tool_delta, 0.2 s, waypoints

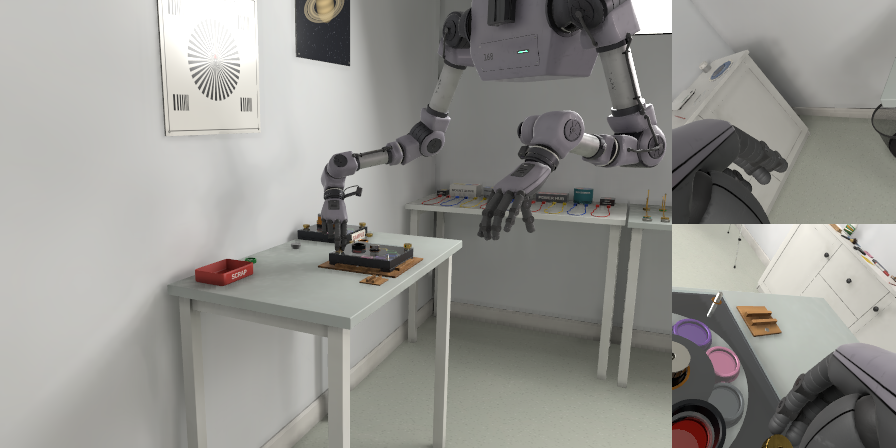R 11 374 1632, -1 100 2, 5 2 -100, 25, tips 15 26 125, 22 66 125, 5 67 125, -11 40 66, -27 37 59. L 343 219 1085, 0 100 0, 90 0 44, 96, tips 15 12 123, 26 -105 124, 5 -107 125, -16 -106 122, -40 -102 103. Base. Camera 434, 0 19 98, 100 0 0

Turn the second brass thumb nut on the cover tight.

R499501498498501441501t500500500i500499500m500500501r500499498l500500500 L500500500t500500500m500500500r500500500 B500500500
